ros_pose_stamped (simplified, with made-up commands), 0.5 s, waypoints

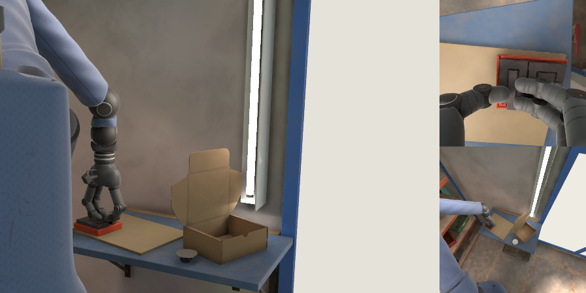R 593 -590 42, 0 0 -100, 94 33 0, 6, tips 0 -16 159, 15 12 160, -15 12 160. Base. Camera -735 -10 516, 79 -59 -17, -60 -80 3
pose: {position: {x: 0.5933, y: -0.5903, z: 0.0419}, orientation: {x: 0.578, y: 0.816, z: 0.000, w: 0.002}}
gripper: {position: 0.0058}
thumb: {thumb_x: 0.0000, thumb_y: -0.0159, thumb_z: 0.1591}
index: {index_x: 0.0152, index_y: 0.0124, index_z: 0.1601}
middle: {middle_x: -0.0152, middle_y: 0.0123, middle_z: 0.1603}
base: {forward: 0.0000, left: 0.0000, turn_left: 0.000}

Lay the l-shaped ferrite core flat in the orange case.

pose: {position: {x: 0.5933, y: -0.5904, z: 0.0423}, orientation: {x: 0.578, y: 0.816, z: 0.000, w: 0.002}}
gripper: {position: 0.0432}
thumb: {thumb_x: 0.0000, thumb_y: -0.0338, thumb_z: 0.1591}
index: {index_x: 0.0152, index_y: 0.0321, index_z: 0.1602}
middle: {middle_x: -0.0152, middle_y: 0.0325, middle_z: 0.1603}
